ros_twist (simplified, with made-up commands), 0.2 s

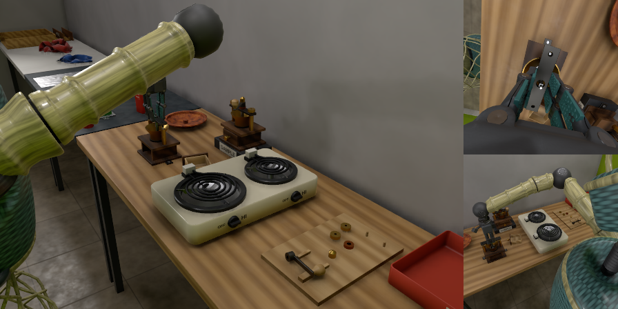R 683 213 162, 0 1 -100, 99 -10 0, 26. Base. Camera 22 -1004 667, 57 69 -44, 77 -64 -1

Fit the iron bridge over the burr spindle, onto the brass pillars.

twist: {linear: {x: 0.002, y: -0.001, z: -0.025}, angular: {x: 0.00, y: 0.00, z: 0.00}}
gripper: {position: 0.000}
cmd_vel: {linear: {x: 0.000, y: 0.000}, angular: {z: 0.00}}
